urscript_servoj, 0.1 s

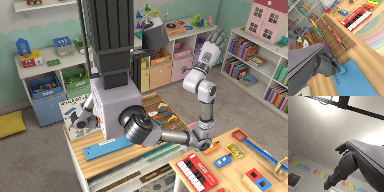R joints 57 6 132 -152 57 -170, 461 -76 909, 87 49 4, -3 -3 100, 96, tips 15 -12 123, 26 105 124, 5 106 125, -16 106 122, -40 102 103. L joints -43 -3 120 -2 -58 3, 160 257 67, -31 -4 -95, -95 -7 31, 1, tips 15 -39 125, 21 -54 126, 5 -55 125, -12 -43 55, -28 -41 50. Torso joints 633. Base. Camera -198 -848 1388, 29 71 -64, 93 -37 2
servoj([1.0010, 0.1013, 2.3003, -2.6497, 1.0003, -2.9648]) # right
rq_move(0) # right
set_thumb([0.015, -0.012, 0.123]) # right
set_index([0.026, 0.105, 0.124]) # right
set_middle([0.005, 0.106, 0.125]) # right
set_ring([-0.016, 0.106, 0.122]) # right
set_little([-0.040, 0.102, 0.103]) # right
servoj([-0.7504, -0.0597, 2.0939, -0.0424, -1.0167, 0.0539]) # left
rq_move(253) # left
set_thumb([0.015, -0.039, 0.125]) # left
set_index([0.021, -0.054, 0.126]) # left
set_middle([0.005, -0.055, 0.125]) # left
set_ring([-0.012, -0.043, 0.055]) # left
set_little([-0.028, -0.041, 0.050]) # left
set_torso([0.633])
set_base([0.000, 0.000, 0.0000])

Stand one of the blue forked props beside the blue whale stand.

servoj([-0.8373, -0.0711, 2.0926, -0.0496, -0.8045, 0.0471]) # left
rq_move(255) # left
set_thumb([0.019, -0.058, 0.118]) # left
set_index([0.020, -0.042, 0.122]) # left
set_middle([0.005, -0.047, 0.121]) # left
